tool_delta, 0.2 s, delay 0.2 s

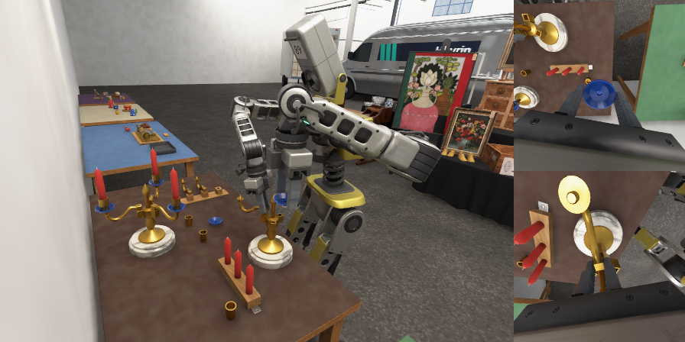R 44 478 820, 24 96 -13, 48 0 88, 17. L 74 284 535, 0 100 0, 29 0 -96, 55. Base. Camera 1418, 1 38 92, 100 -4 0

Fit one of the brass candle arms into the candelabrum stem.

R502500507500500500483 L500500500500500500494 B500500500
